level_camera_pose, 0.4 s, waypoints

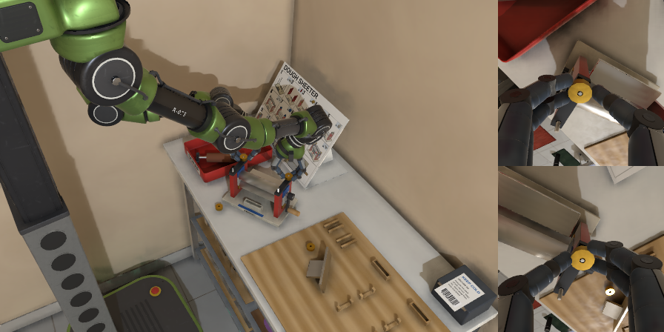R 124 1073 1088, 0 100 0, 100 0 0, 17, tips 0 -18 144, 12 15 145, -12 17 145. L -22 1072 1181, 0 100 0, 99 0 -16, 21, tips 0 20 145, 12 -17 147, -12 -19 146. Base. Camera 1223, 0 69 73, 100 0 0
R531768522500600500600500500017t500500500i500500500m500500500 L494768545500600500599500484021t500500500i500500500m500500500 B500500500

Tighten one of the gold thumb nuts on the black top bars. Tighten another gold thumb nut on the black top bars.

R531768522500600500563500423002t500509497i500495499m500493498 L494768545500600500551501414002t500492498i500505498m500506499
